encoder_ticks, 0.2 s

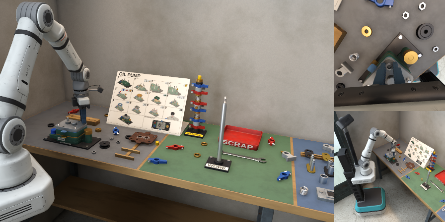R joints -36 30 110 0 40 -131, 464 292 901, 0 0 -100, -24 -97 0, 16. Torso joints 483. Base. Camera -112 -967 1459, 62 70 -35, 76 -65 3
1642,2385,3300,2054,2507,562,16,483,0,0,2048

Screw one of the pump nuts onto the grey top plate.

1642,2385,3301,2054,2505,824,0,483,0,0,2048
